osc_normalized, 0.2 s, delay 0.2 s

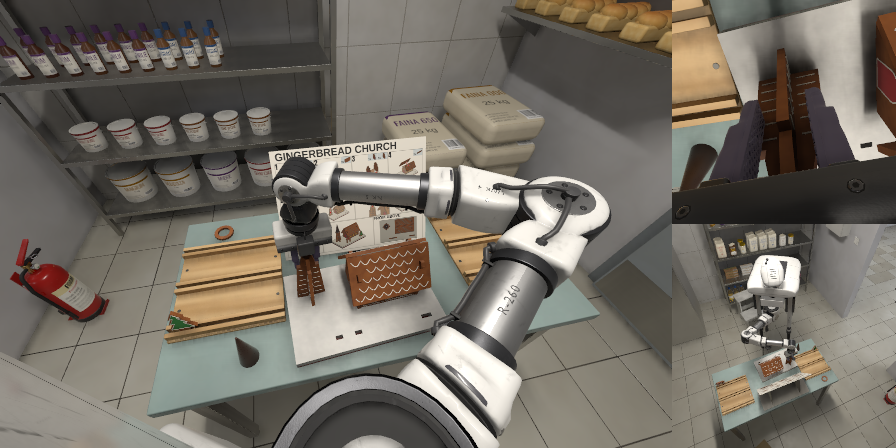R 565 206 128, -1 0 -100, 55 -83 -1, 32. Base. Head 19 47. Camera 245 26 637, 64 22 -73, 32 -95 0

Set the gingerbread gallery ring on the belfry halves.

[0.007, 0.010, 0.141, 0.003, -0.008, 0.000, -0.02, 0.000, 0.000, 0.000, 0.000, 0.000]
